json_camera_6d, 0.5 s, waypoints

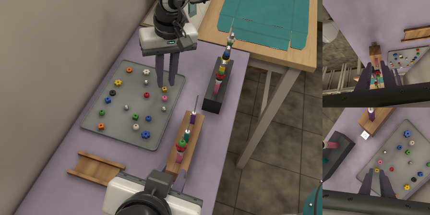R 12 -72 759, -3 61 79, -98 16 -15, 21. L 19 125 528, 22 -9 97, -94 -28 19, 28. Base. Camera 605, 3 -61 -79
{"right": {"position": [0.012, -0.072, 0.759], "rotation": [0.217, 0.779, -0.588, -0.976, 0.156, -0.154], "gripper": 0.021}, "left": {"position": [0.019, 0.125, 0.528], "rotation": [-0.252, 0.957, 0.143, -0.943, -0.276, 0.187], "gripper": 0.028}, "base": [0.000, 0.000, 0.000]}

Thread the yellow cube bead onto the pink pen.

{"right": {"position": [0.009, -0.054, 0.782], "rotation": [0.203, 0.781, -0.591, -0.979, 0.144, -0.146], "gripper": 0.021}, "left": {"position": [0.019, 0.125, 0.528], "rotation": [-0.252, 0.957, 0.143, -0.943, -0.277, 0.188], "gripper": 0.028}, "base": [0.000, 0.000, 0.000]}
